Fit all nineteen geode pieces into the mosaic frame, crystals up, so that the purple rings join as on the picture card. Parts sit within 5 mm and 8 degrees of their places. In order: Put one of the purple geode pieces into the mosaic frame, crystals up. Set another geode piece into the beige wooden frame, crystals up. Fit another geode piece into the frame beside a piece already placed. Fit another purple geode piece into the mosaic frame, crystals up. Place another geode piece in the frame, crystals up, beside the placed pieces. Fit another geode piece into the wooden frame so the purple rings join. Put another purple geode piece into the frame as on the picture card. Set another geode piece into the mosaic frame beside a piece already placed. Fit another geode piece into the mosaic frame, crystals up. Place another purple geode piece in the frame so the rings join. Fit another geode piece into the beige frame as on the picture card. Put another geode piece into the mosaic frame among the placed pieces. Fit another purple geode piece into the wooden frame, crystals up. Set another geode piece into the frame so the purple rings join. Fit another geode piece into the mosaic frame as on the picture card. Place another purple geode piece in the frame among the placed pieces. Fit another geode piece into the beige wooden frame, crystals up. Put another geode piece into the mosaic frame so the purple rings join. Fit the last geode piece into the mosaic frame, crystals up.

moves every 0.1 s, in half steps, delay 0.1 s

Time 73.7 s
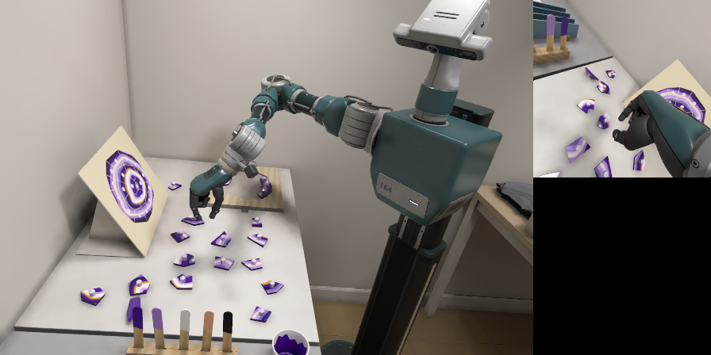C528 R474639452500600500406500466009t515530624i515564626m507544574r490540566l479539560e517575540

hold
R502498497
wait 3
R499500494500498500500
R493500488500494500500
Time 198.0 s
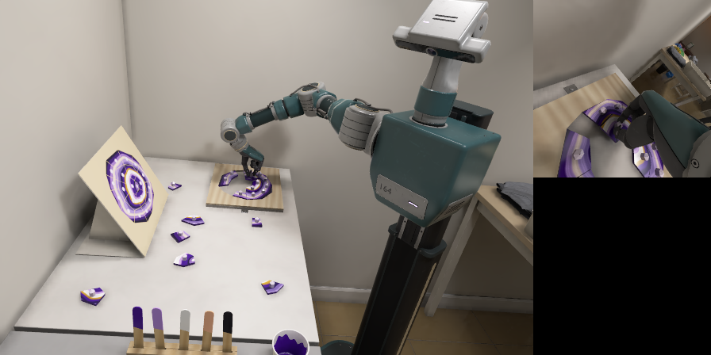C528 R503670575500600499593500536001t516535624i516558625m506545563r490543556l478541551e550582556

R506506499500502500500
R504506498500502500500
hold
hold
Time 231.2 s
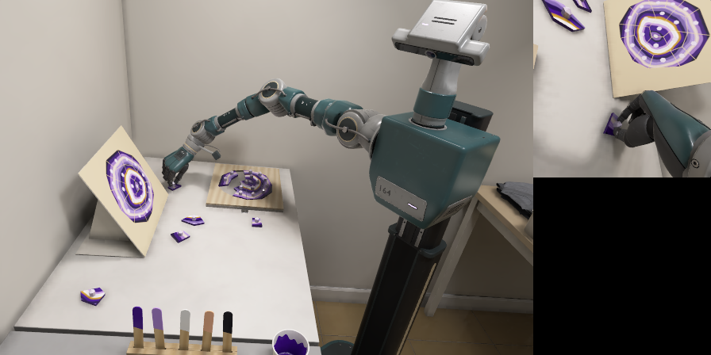C528 R430671550475595519441500419001t515535624i516558625m506544573r490540564l479539558e518580541

R504496498m500500497r500500497
R504480498m500500497r500500497l501500498
R504460498m500500497l501501498
R506438499500496500500m500500497r500500497l500500498
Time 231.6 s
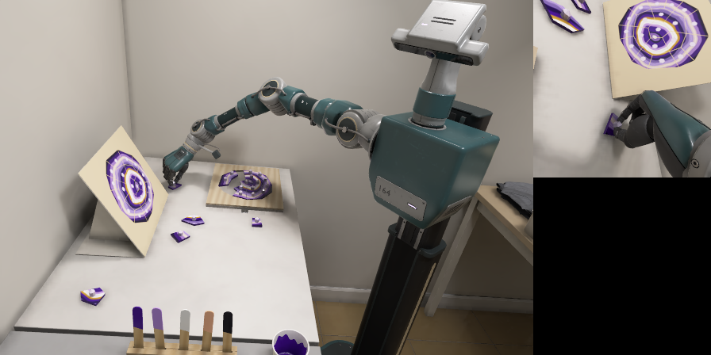C528 R430668550475595519441500419001t515535624i516558625m506544569r490540561l479540555e518576541

R511432498500492500500m500500497l500500498
R517446499500480500500t502512496m500500497r500501497l500500498
R527470498500464500500
R539490499500448500500m500500497r500501498l500501498
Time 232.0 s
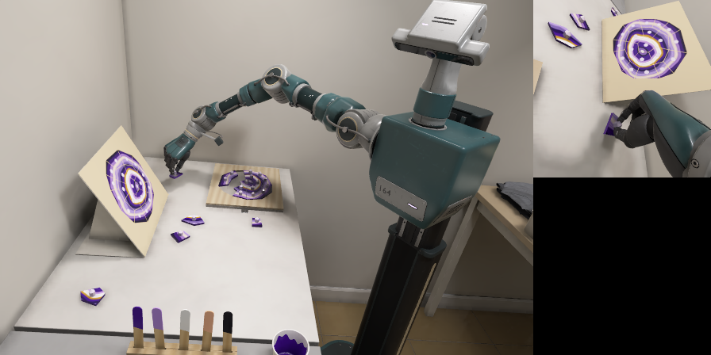C528 R433658550473595515454501411000t515535624i516558625m506544566r490541558l479540553e519569541

R546496499500440500500
R550498496498434499500m500501498r499501498
R550498496498432499500
R552500498500432500500
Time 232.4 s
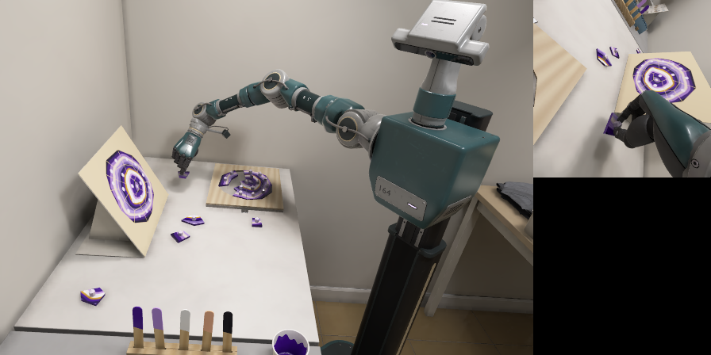C528 R441657550469595501498500400001t515536624i516558625m506545563r490542556l478541551e518575541

R552500498501432498500
R553500496501432498500
R553500496501432498500
R552498493500432500500
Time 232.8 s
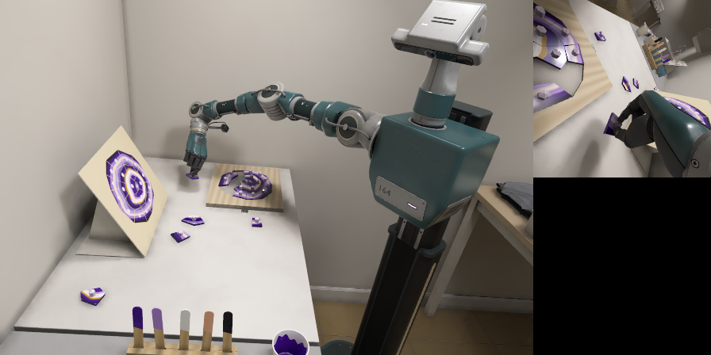C528 R451657550472595487546501411001t515536624i516558625m506545563r490542556l478541551e516584539

R550498492498432499500
R551498495501430498500
R549500494501430498500
R551498495501430498500
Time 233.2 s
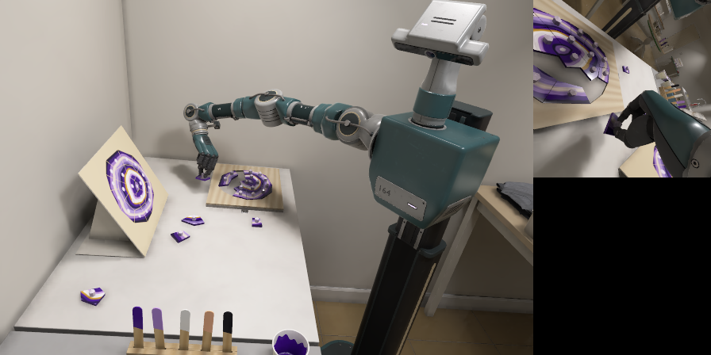C528 R459658549481595476579500439001t515536624i516558625m506545563r490542556l478541551e515587537

R549498494500432500500
R549496494500432500500
R548496495500432500500
R547498494500432500500
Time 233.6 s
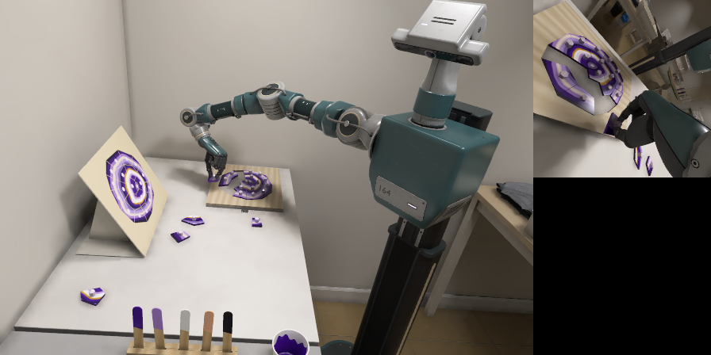C528 R469657548495595470599500484001t515536624i516558625m506545563r490542556l478541551e516582539

R547498494500432500500
R545498493500432500500
R544498495500434500500
R539506494500442500500
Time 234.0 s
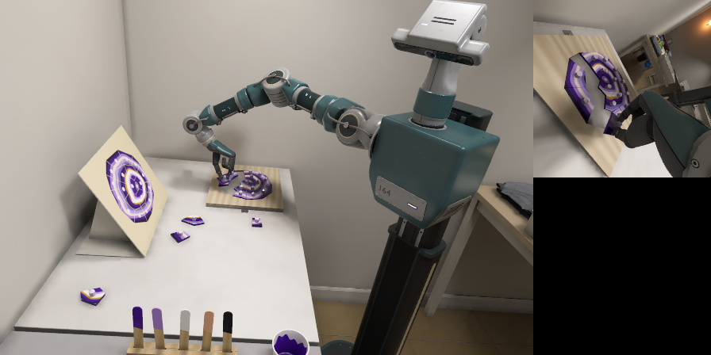C528 R480658547512595472592499538001t515536624i516558625m506545563r490542556l478541551e520569542

R532514494500452500500
R522524495500468500500
R514528497500482500500
R507528497
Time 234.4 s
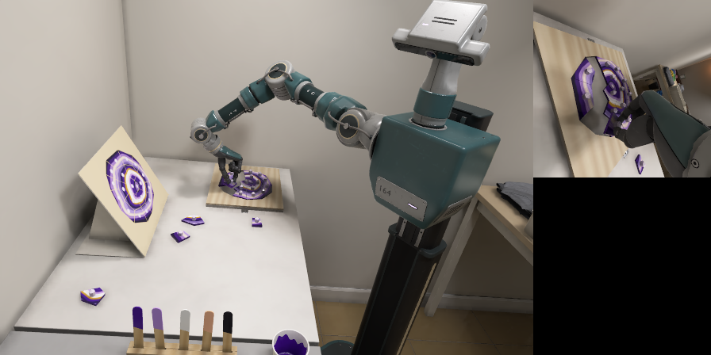C528 R485662547519595476580499560001t515536624i516558625m506545563r490542556l478541551e521566542

R504522498
R503512499
R503502499
hold
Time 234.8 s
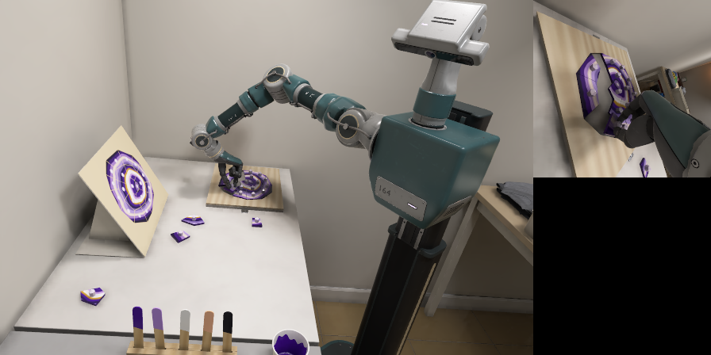C528 R485665547520595476579499561001t515536624i516558625m506545563r490542556l478541551e520568542

hold
R503500499500502500500
R503502499500504500500
R503506499500506500500
R502508501
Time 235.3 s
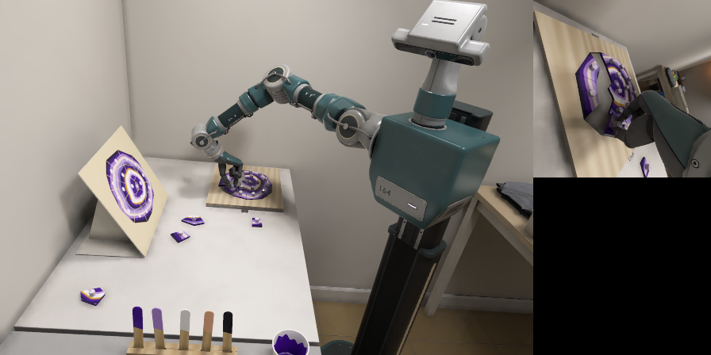C528 R485666547519595475581499559001t515536624i516558625m506545563r490542556l478541551e520569542

R501510498
R503510495502498501500
R503508495
R505506496500498500500
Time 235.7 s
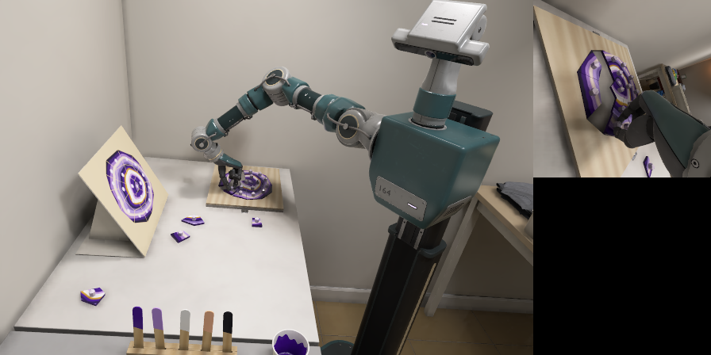C528 R485668546519595476581499559001t515536624i516558625m506545563r490542556l478541551e520571542

R504504498
R504502498
hold
hold
hold
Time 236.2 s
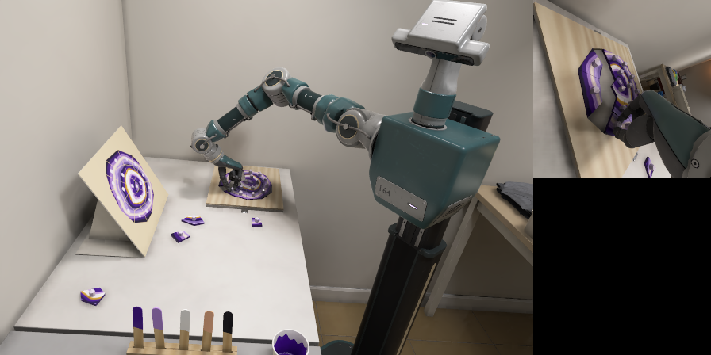C528 R485669546519595476580499559001t515535624i516558625m506545563r490542556l478541551e519571542

R503498499t501506498i500495498
R503496499t500501500i500499500
Rt500499500i500501500
R501494498t500498500i500501500
R501492498t500498500i500502500
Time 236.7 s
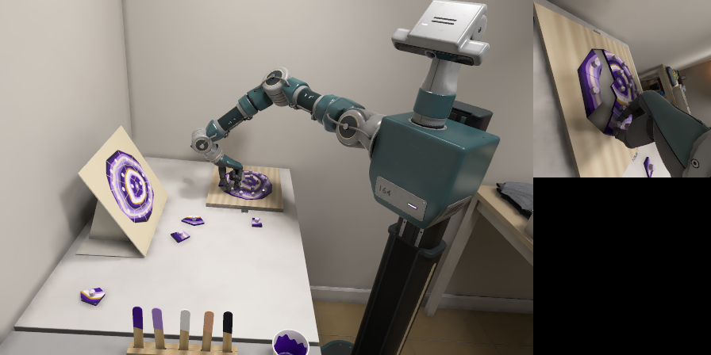C528 R485669546519595476580499559004t515534624i516560625m506545563r490542556l478541551e520571542

R501490498t500497500i500502500
R503482499t500498500i500502500
R501470498t500498500i499502500m500498503r500500503l500500502
R499458497501496503500i499502500m500499503r500499504l500499503
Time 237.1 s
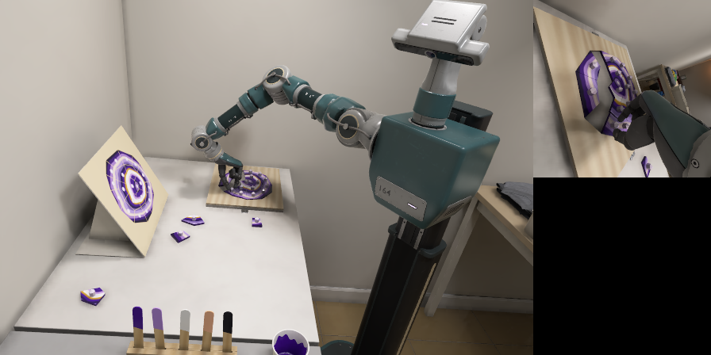C528 R485666546519595476581499559007t515531624i516562625m506545563r490542556l478541551e520569542

R495454490501492503500t500499500m500499508r500498508l501497504
R485462471501484506500l501499505
R473478449501474510500m500500504
R461490425503460514500m500500502r500500502l500501503
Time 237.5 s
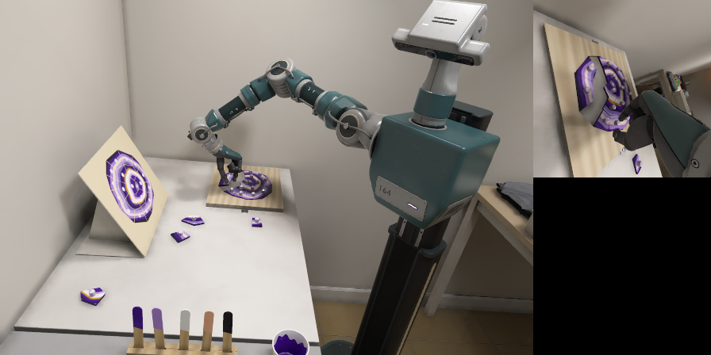C528 R482658541518596479573502568008t515530624i515564625m506543571r490540564l479539557e521564542

R450496408504450517500m500500502r500500502l500500502
R445500398505444518500
R446500396509442520500m500500502
R446500396510442521500
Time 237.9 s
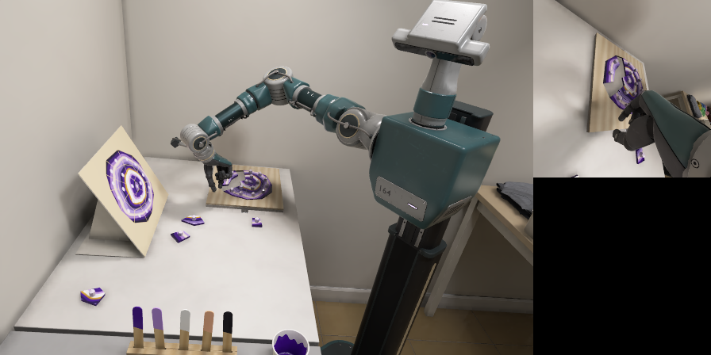C528 R470658521513599489541505591008t515530624i515564625m507543573r490540566l478539559e518574541

R448500400511446519500
R455506411511452516500
R464514427509462515500
R478524453507474512500
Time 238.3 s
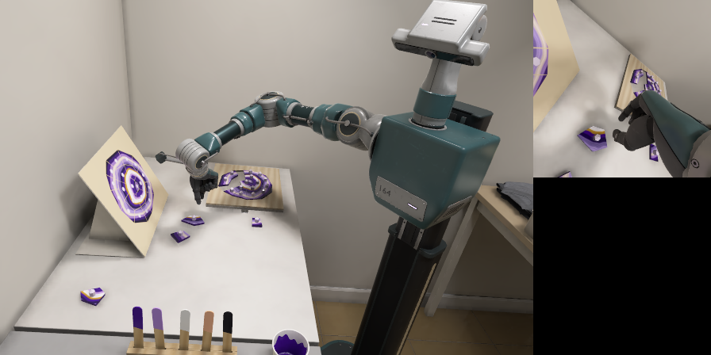C528 R461658504504600498510501600008t515530624i515564625m507543574r490540566l478539559e514588536

R490528475506486506500
R498526492
R501520498
hold
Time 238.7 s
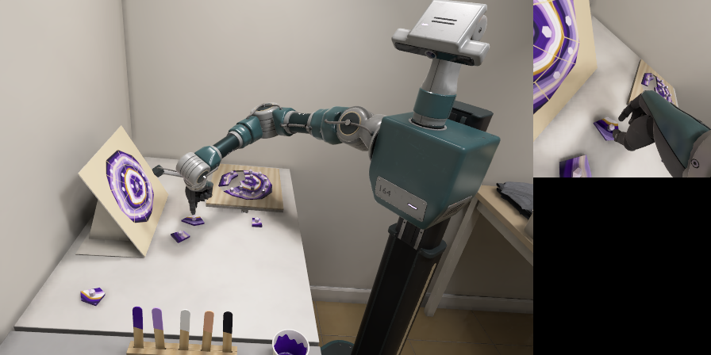C528 R458664500500600502500498600008t515530624i515564625m507543574r490540566l478539559e512597532

hold
hold
hold
R503500499
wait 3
R503510499499498502500
R503522499t500502500i500497500
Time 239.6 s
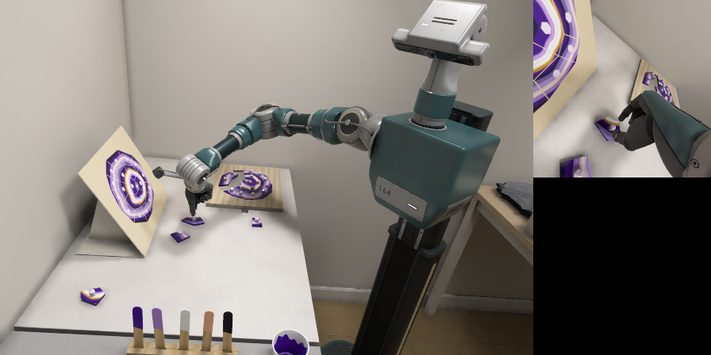C528 R458665500500600501500499600008t515530624i515564625m507543574r490540566l478539559e512597532

R504528500500498500500t500504500i500495500
R503526499
R503520499t500504500i501495500
R503510499t500504500i501495500
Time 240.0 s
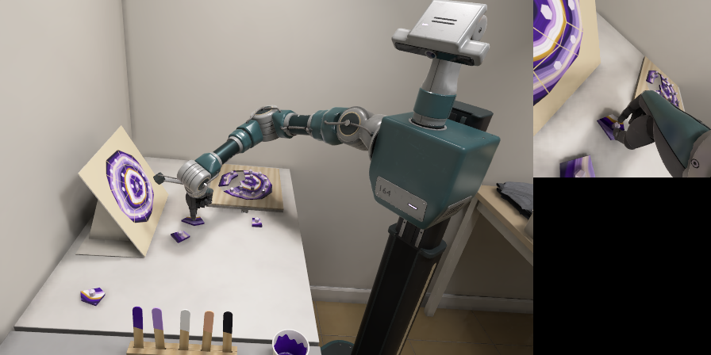C528 R458671500500600501499499600003t515534624i516559626m507543574r490540566l478539559e512600531

R503504499t500502499i500497499
Rt501506498i501493497m500500498r500501498l501500499
Rt501511496i502489495m500500497r500500497l501500497
R503500499m500500497
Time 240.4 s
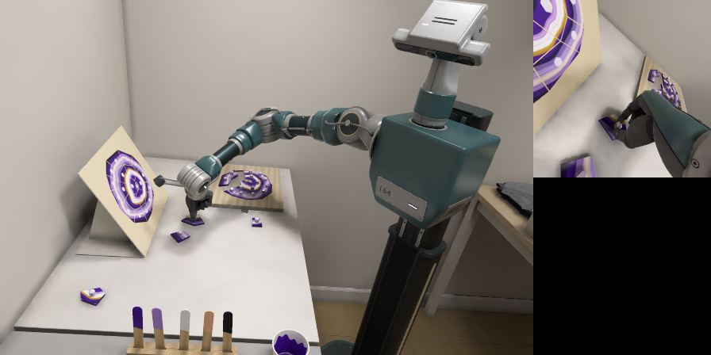C528 R458672500500600501499499600002t515534624i516558625m507543573r490540565l479539559e512600531

R503496499t501511496i502489496m500500497r500500497
R503480499t501511497m500500497r500500497l501501498
R502458501m500500497l501501498
R504438505500502500500m500500497r500500497l500500498
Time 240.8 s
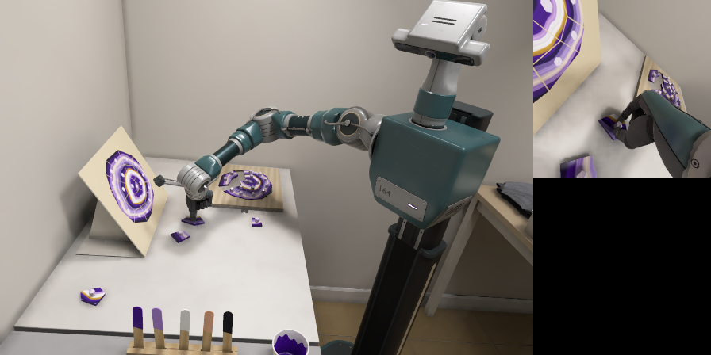C528 R458670500500600501499499600001t515535624i516557625m507543569r490540562l479540555e512598532

R509432513500508500500m500500497l500500498
R518450531500522500500
R529472554500536500500m500500497r500501497l500501498
R541490581500550500500
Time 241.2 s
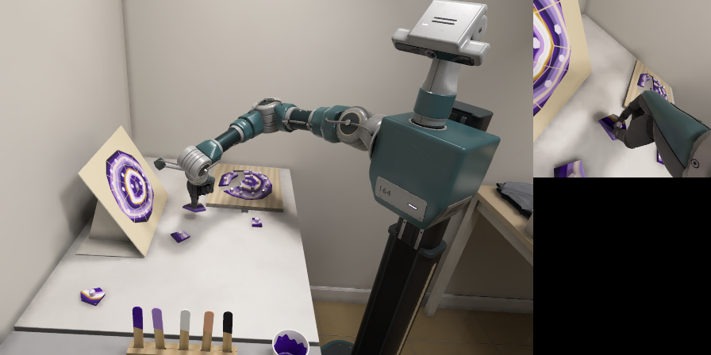C528 R460658504500600501510499600001t515535624i516557625m507543566r490540559l479540553e514589536

R547494597500560500500
R552498605500566500500m500501498r500501499l500501499
R553498606500568500500
R555498607500570500500e525432513
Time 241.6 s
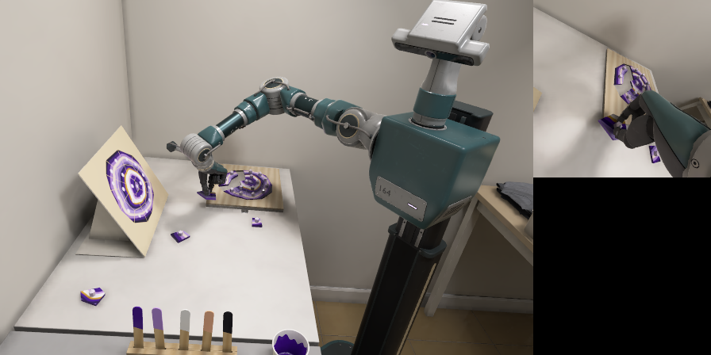C528 R470658525500600501551499586001t515535624i516557625m507544563r490541557l478541552e519571541

R555496607500568500500r500501499e521446509
R553496606498568499500
R553498606501566498500
R546504594500558500500
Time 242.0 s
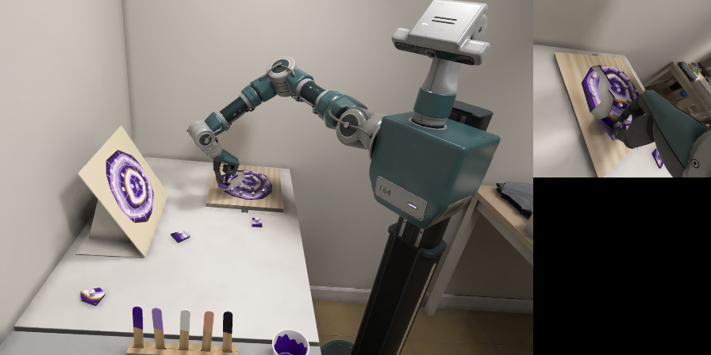C528 R481658547500600500586500551001t515535624i516557625m507545563r490542556l478542551e523560542

R538514577500548500500
R527526551500534500500
R517532525500520500500
R509530508
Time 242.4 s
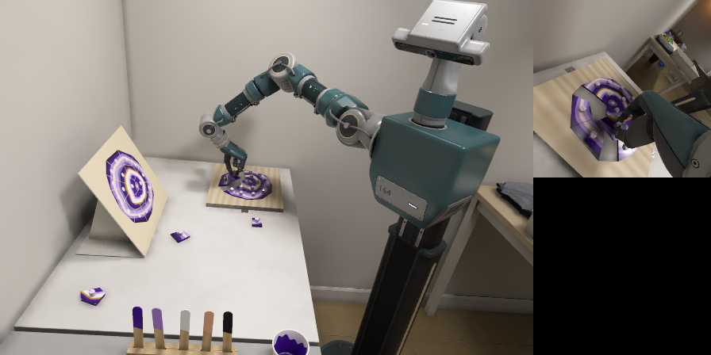C528 R487662562500600500598500521001t515535624i516557625m507545563r490542556l478542551e523561543

R504522500
hold
R503502499
Rt502511497i501490497r499501500
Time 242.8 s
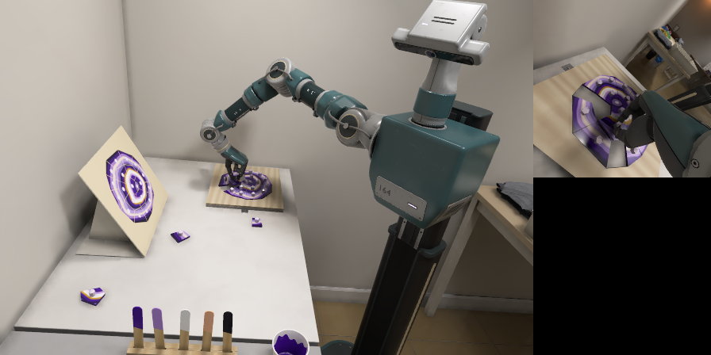C528 R488666562500600500598500520001t515535624i516557625m507545563r490542556l478542551e522563542

hold
hold
R503502499500504500500
R503506499500506500500
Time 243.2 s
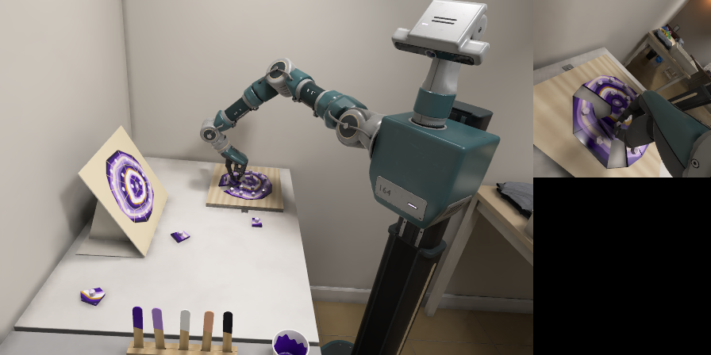C528 R488666563500600500598500520001t515535624i516558625m507545563r490543556l478542551e522564542

R503508499
R502510497500502500500
R502510497
R502508497
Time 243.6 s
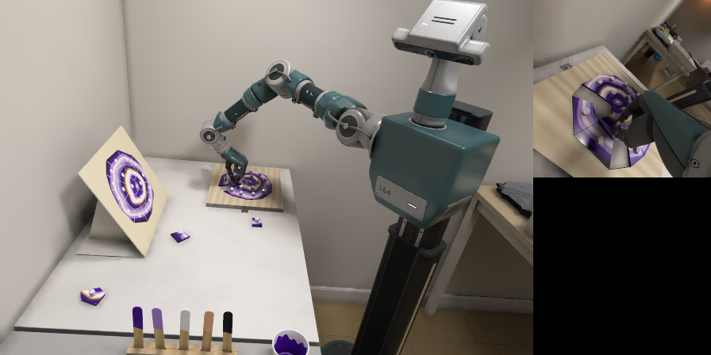C528 R488668562500600500599500517001t515535624i516558625m507545563r490543556l478542551e521566542

R502506497
R502506497
hold
hold
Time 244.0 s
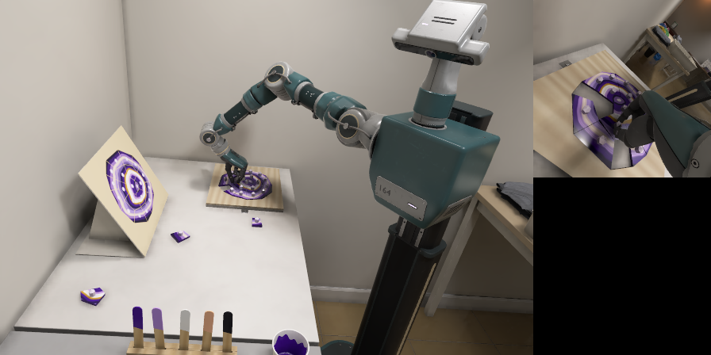C528 R488669562500600500599500517001t515535624i516558625m507545563r490543556l478542551e521567542

Rt501505498i501494498
R502498497t500501500i500501500
Rt500499500
R501496498t500499500i500502500
R503496499t500498500i500502500
Rt500497500i499503500
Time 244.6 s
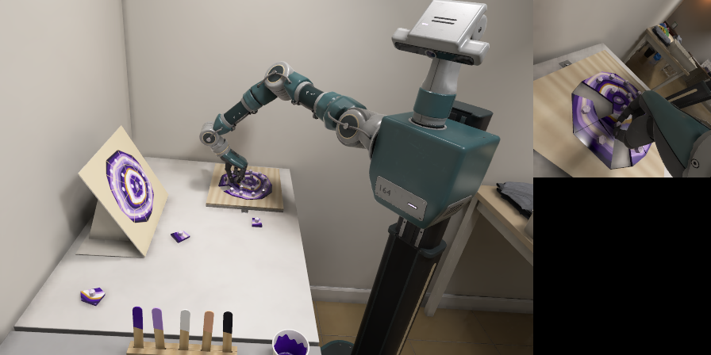C528 R488669562500600500599500517004t515533624i516560626m507545563r490543556l478542551e521566542

Rt500497500
Ri499503500m500500502r500500503l500500502
R501496498m500499507r500500504l500499503
R501482498i500501500m500499505r500499503l501497504
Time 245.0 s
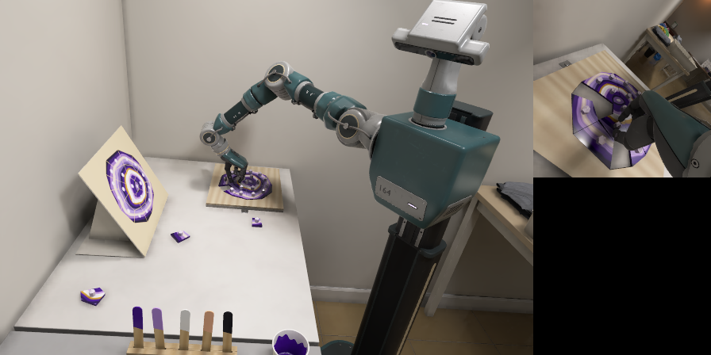C528 R488669562500600500599500517009t515530624i515564626m507544565r490543559l478541553e521566542

R501466498500498500500m499499507r500498506l501499503
R502452494500496500500m499500505
R503450485500494500500m499500505r500500503l500500502
R499460468499484502500m500500502r500500502
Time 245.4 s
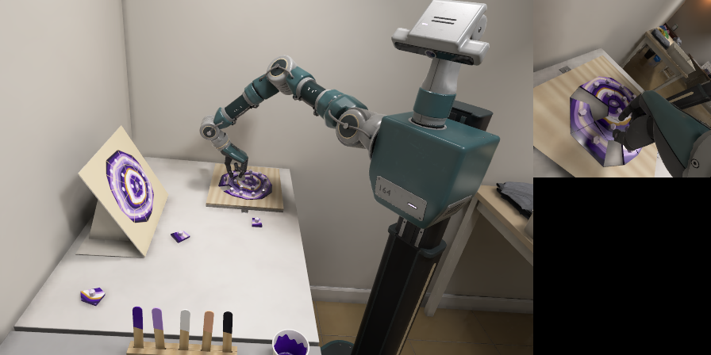C528 R488661561500600500598500519008t515530624i515564626m506543572r490541564l478540556e523562543

R498478448496474502500m500501502l500500502
R494492427496462502500
R491498411496456502500r500499501l501500502
R486498403495452504500
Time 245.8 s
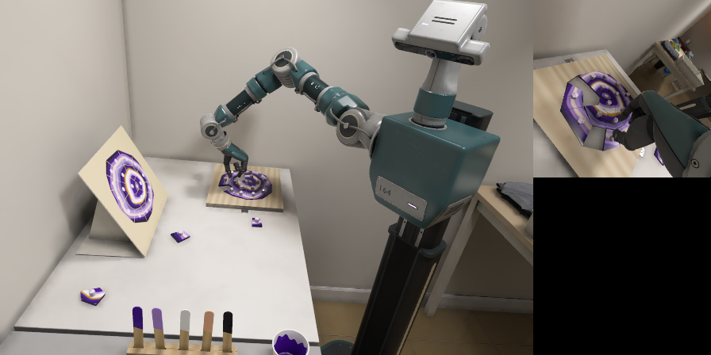C528 R486657547499600498590502543009t515530624i515564626m506544574r490541565l478540558e525555542

R485498402492450505500
R481500404494450506500
R479500403495452504500
R475500403497452505500
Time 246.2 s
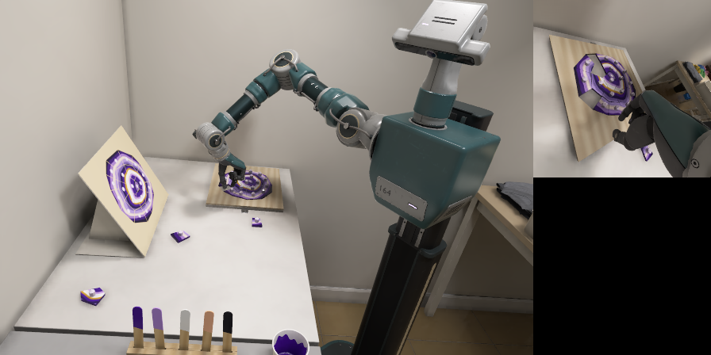C528 R482657527498600493569507572009t515530624i515564626m506544574r490540566l479540559e522559542

R472500403496450507500
R469500404495450508500
R466500405495452508500
R464500405496452509500
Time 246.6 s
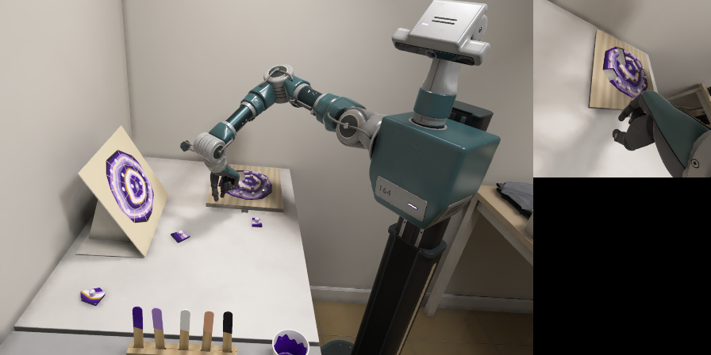C528 R475658507496599489538511592009t515530624i515564626m506544574r490540566l479540559e518573541

R460500403496450509500
R456500403496450509500
R453500403496452509500
R450500404498452511500
